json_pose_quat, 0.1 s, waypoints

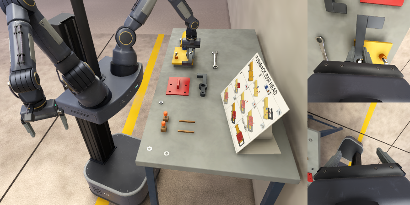R 98 -450 1075, 0 0 -100, -76 -65 0, 110. L 336 505 904, 0 0 -100, -97 -26 0, 23. Base. Camera 750 -823 1712, -36 67 -65, 90 42 -7
{"right": {"position": [0.098, -0.450, 1.075], "rotation": [0.001, 0.907, -0.420, 0.000], "gripper": 0.110}, "left": {"position": [0.336, 0.505, 0.904], "rotation": [0.001, 0.793, -0.610, 0.001], "gripper": 0.023}, "base": [0.000, 0.000, 0.000]}

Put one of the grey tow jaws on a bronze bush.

{"right": {"position": [0.099, -0.449, 1.075], "rotation": [0.003, 0.909, -0.418, -0.001]}, "left": {"position": [0.336, 0.505, 0.905], "rotation": [0.001, 0.793, -0.610, 0.000], "gripper": 0.000}, "base": [0.000, -0.001, 0.001]}
